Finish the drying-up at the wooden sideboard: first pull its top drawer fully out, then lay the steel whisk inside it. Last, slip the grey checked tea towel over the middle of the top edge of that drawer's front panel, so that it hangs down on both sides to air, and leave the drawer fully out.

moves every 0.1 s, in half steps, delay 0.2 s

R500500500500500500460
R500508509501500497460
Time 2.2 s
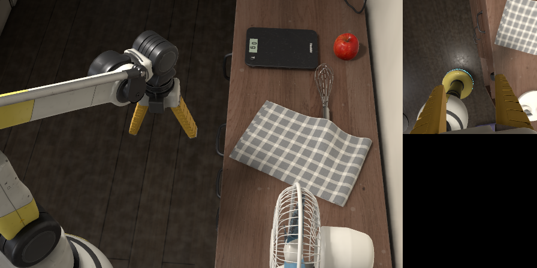C552 R470792482500600500600500491111e399688409

R501522522499500492460
R502540539498500486500
R504556553498500481460
R503566562498500477460
R504570568498500475462
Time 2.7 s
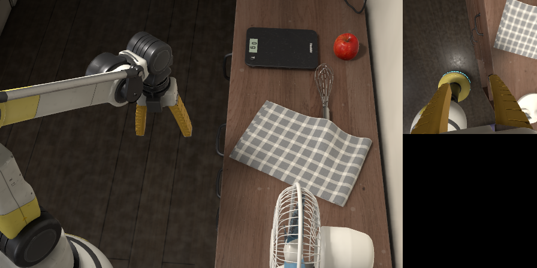C552 R471800489509600499599491491071e404688414

R503572571500500474500
R504574573499498472500
R503574571499498472500
R503572571498500475500
R503572571498500475500
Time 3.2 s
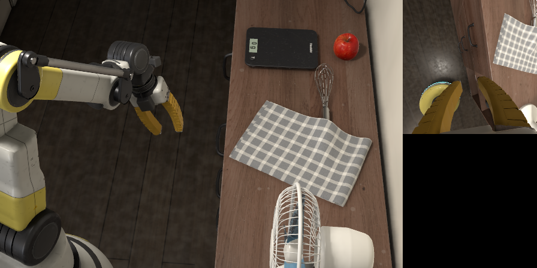C552 R471820508534594497594466493034e414692438

R503574571498500475500
R503574571500500474500
R503574571500500474500
R505574570498498475500
R506574569498498475500
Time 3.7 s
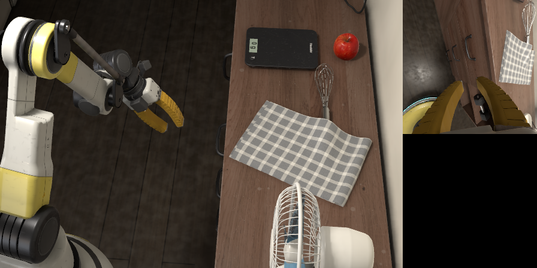C552 R472840527556583495582444493034e418709469

R514576566498500475500
R523578562498500477500
R539578553497500479500
R552574538497500484500
R561568525500500489500
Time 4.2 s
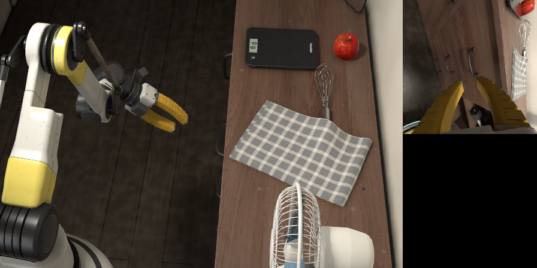C552 R477861544573568494567426495034e418736493

R565556513501500493500
R556540504
R541528499
R523514498500498500500
R511506500
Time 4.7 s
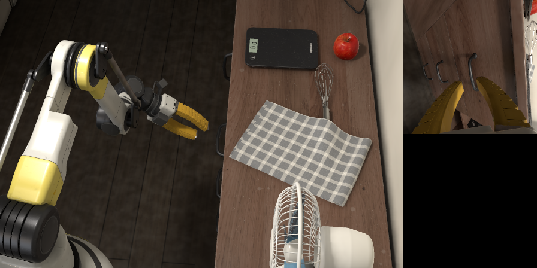C552 R492874548577563493563422494034e426753498

hold
hold
R514510498
R531522495
R541530493
R541530493
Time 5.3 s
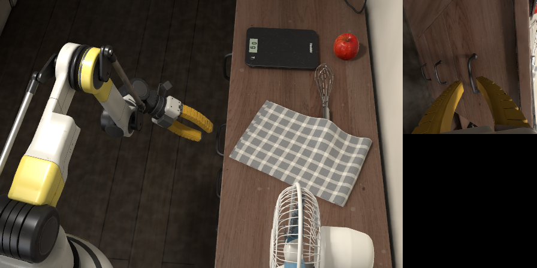C552 R496876547578563494563422495034e429756498

R537528495
R529522496
R516512497
R506504499500502500500
R500500500
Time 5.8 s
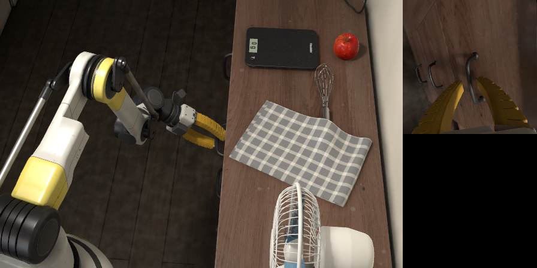C552 R505883546577563494563422495034e435762498

R498500501500500500466
hold
R500500500
hold
hold
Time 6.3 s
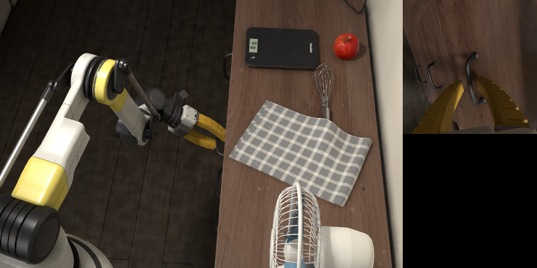C552 R505884546577563493563422495034e435762498

hold
hold
hold
hold
hold
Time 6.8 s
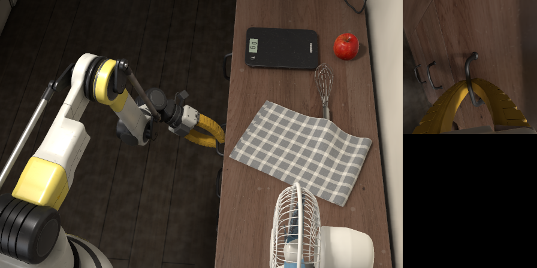C552 R506884546577563493563422495006e435762498

R486498502
R469498503
R443500505
R418500508
R406500509
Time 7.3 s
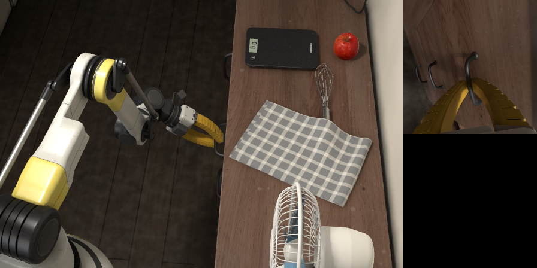C552 R501883546578563493563422494006e432762499

R402500510501500502500
R404500509
R402500510
R400500511
R402500510
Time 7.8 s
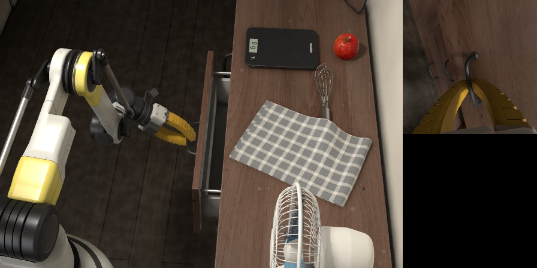C552 R478883548577563493563422494006e418760502

R402500510
R402498510
R402498510
R402498510
R404500509
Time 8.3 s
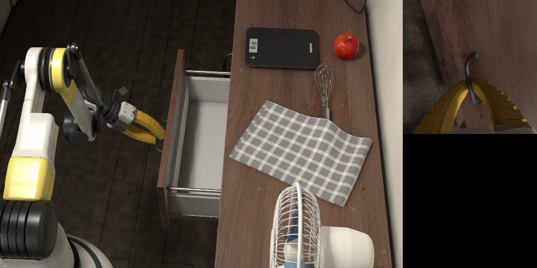C552 R455883550577563493563422494006e404760503

R408498510
R419498509
R435498507
R457498506
hold
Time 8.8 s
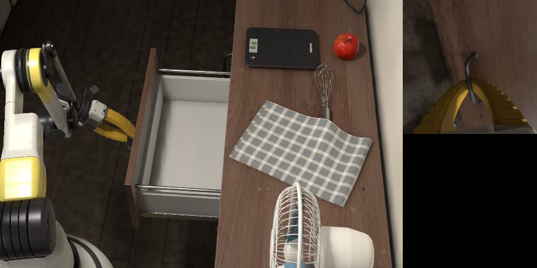C552 R435883552577563493563422494006e391761503

hold
R490498502
hold
R488498503
R484498503
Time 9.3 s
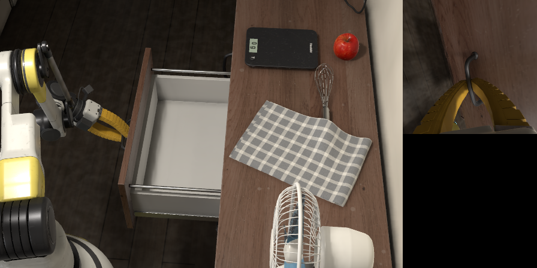C552 R433883552577563493563423494006e390761503

R479498503
R477498503
R477498503
R479498503
R479498503
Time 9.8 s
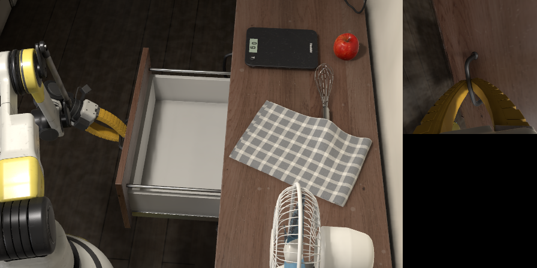C552 R431883552577563493563423494006e389761503

R479498503
R477498503
R477498503
R477498503
R473500503
